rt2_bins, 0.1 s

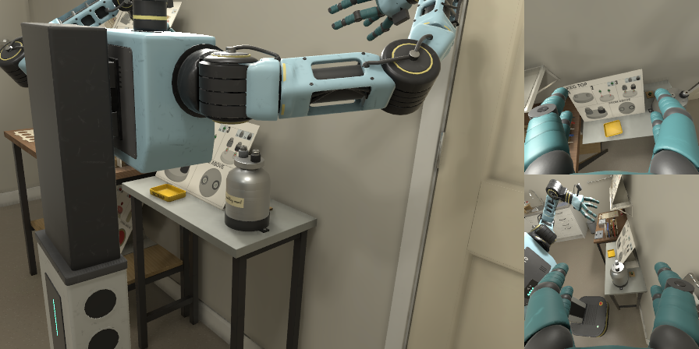R 495 -99 594, -15 86 -49, 98 7 -17, 112, tips 19 -66 131, 19 66 131, -19 66 131, -19 -66 131. L 335 435 499, 77 11 -63, -3 -98 -21, 112, tips 19 66 131, 19 -66 131, -19 -66 131, -19 66 131. Base. Camera -326 -816 588, 59 74 -32, 79 -62 4

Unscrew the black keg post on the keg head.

0 128 128 128 128 128 128 0 128 128 128 128 128 128 128 128 128 128 128 128 128 128 128 128 128 128 0 128 128 128 128 128 128 128 128 128 128 128 128 131 142 133
